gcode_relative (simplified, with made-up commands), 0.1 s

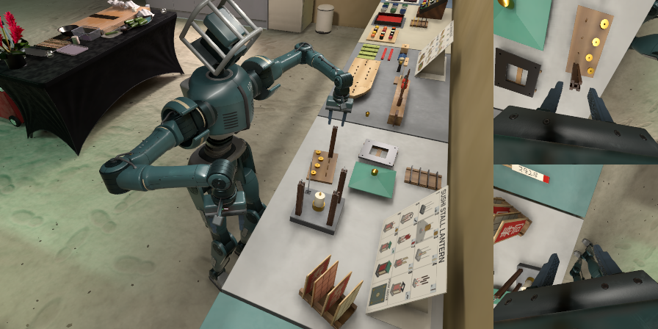R 401 -388 324, -1 0 -100, -70 -71 0, 66. L 333 419 219, 0 0 -100, -93 -36 0, 48. Base. Camera 843 -791 1086, -50 56 -66, 77 64 -4

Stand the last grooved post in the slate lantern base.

T2 G91 G1 X0.6 Y0.1 Z-9.5
